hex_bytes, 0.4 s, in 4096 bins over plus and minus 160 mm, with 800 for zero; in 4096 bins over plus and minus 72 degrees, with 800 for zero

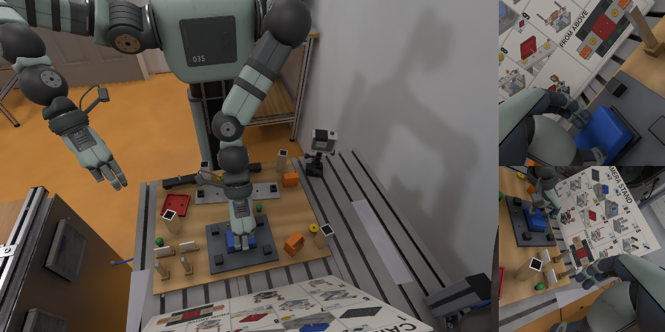R -295 419 343, 0 100 0, 67 0 -74, 55, tips 13 6 105, 20 73 106, 5 73 105, -8 34 55. L -28 577 280, 0 100 1, -21 -1 98, 34, tips 13 -18 104, 20 -65 105, 5 -64 105, -9 -34 53. Base. Camera 635, 0 75 66, 100 0 0

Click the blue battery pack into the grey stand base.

8017FC7FE8008008005058008008008008008008008008008008008007FC80B86D800800800C2C800800800800800800800800800800800800800800800
